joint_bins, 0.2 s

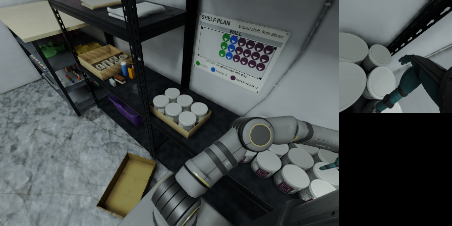R joints 97 63 -57 61 61 43 -20, -301 -518 670, 0 0 -100, -67 -74 0, 81, tips 13 -24 96, 18 102 96, 4 103 97. Torso joints 272. Base. Head -48 47. Camera -8 98 1244, 46 -51 -73, -74 -67 0

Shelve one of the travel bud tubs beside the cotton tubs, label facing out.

128 133 131 131 131 121 127 255 128 128 128 128 128 128 128 128 128 128 128 128 128 128 128
